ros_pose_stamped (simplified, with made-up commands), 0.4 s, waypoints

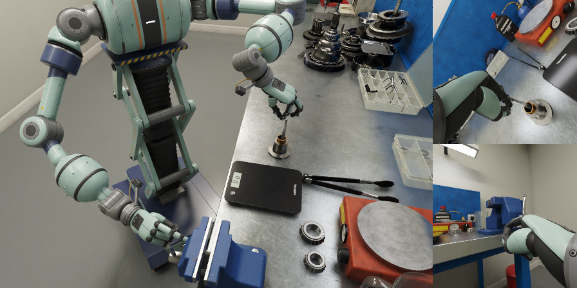R 671 -203 838, 54 66 -51, 78 -18 60, 0, tips 33 78 94, 28 110 122, 5 41 64, -10 38 58. L 560 223 1011, -15 26 -95, -79 -62 -4, 9, tips 15 -42 123, 23 -51 125, 4 -81 125, -10 -42 60. Camera 1096 -351 1562, -63 40 -66, 53 85 0
right_pose: {position: {x: 0.6714, y: -0.2027, z: 0.8382}, orientation: {x: -0.589, y: -0.640, z: -0.492, w: 0.028}}
right_gripper: {position: 0.0000}
right_thumb: {thumb_x: 0.0326, thumb_y: 0.0783, thumb_z: 0.0941}
right_index: {index_x: 0.0283, index_y: 0.1097, index_z: 0.1216}
right_middle: {middle_x: 0.0052, middle_y: 0.0406, middle_z: 0.0636}
right_ring: {ring_x: -0.0099, ring_y: 0.0378, ring_z: 0.0584}
left_pose: {position: {x: 0.5601, y: 0.2233, z: 1.0112}, orientation: {x: -0.890, y: 0.430, z: 0.126, w: 0.085}}
left_gripper: {position: 0.0087}
left_thumb: {thumb_x: 0.0148, thumb_y: -0.0422, thumb_z: 0.1234}
left_index: {index_x: 0.0232, index_y: -0.0513, index_z: 0.1250}
left_middle: {middle_x: 0.0041, middle_y: -0.0806, middle_z: 0.1254}
left_ring: {ring_x: -0.0098, ring_y: -0.0416, ring_z: 0.0603}

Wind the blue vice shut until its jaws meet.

right_pose: {position: {x: 0.6713, y: -0.2028, z: 0.8382}, orientation: {x: -0.589, y: -0.640, z: -0.492, w: 0.028}}
right_gripper: {position: 0.0001}
right_thumb: {thumb_x: 0.0332, thumb_y: 0.0777, thumb_z: 0.0941}
right_index: {index_x: 0.0275, index_y: 0.1089, index_z: 0.1217}
right_middle: {middle_x: 0.0052, middle_y: 0.0406, middle_z: 0.0635}
right_ring: {ring_x: -0.0099, ring_y: 0.0378, ring_z: 0.0583}
left_pose: {position: {x: 0.5593, y: 0.2235, z: 1.0489}, orientation: {x: -0.890, y: 0.430, z: 0.126, w: 0.084}}
left_gripper: {position: 0.0057}
left_thumb: {thumb_x: 0.0152, thumb_y: -0.0436, thumb_z: 0.1234}
left_index: {index_x: 0.0226, index_y: -0.0493, index_z: 0.1243}
left_middle: {middle_x: 0.0041, middle_y: -0.0808, middle_z: 0.1255}
left_ring: {ring_x: -0.0098, ring_y: -0.0416, ring_z: 0.0598}
